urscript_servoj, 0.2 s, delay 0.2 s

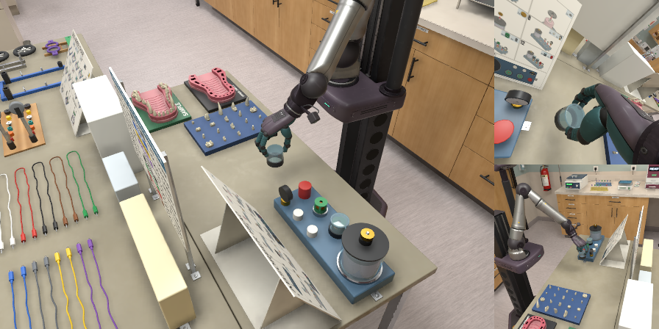R joints -74 25 -34 117 -40 26 89, 432 251 153, 0 0 -100, 98 -18 0, 45, tips 15 15 124, 24 75 125, 6 75 125, -10 43 56, -22 42 51. Torso joints 677. Base. Camera 792 1080 923, -23 -70 -67, -94 35 -5
servoj([-1.2922, 0.4292, -0.5975, 2.0336, -0.6970, 0.4499, 1.5515])
rq_move(136)
set_thumb([0.015, 0.015, 0.124])
set_index([0.024, 0.075, 0.125])
set_middle([0.006, 0.075, 0.125])
set_ring([-0.010, 0.043, 0.056])
set_little([-0.022, 0.042, 0.051])
set_torso([0.677])
set_base([0.000, 0.000, 0.0000])

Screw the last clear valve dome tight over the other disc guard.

servoj([-1.3859, 0.5155, -0.4645, 1.8534, -0.6381, 0.5492, 1.5297])
rq_move(175)
set_thumb([0.016, 0.037, 0.120])
set_index([0.023, 0.063, 0.123])
set_middle([0.006, 0.065, 0.123])
set_ring([-0.011, 0.044, 0.055])
set_little([-0.021, 0.041, 0.051])
set_base([0.000, 0.000, -0.0001])
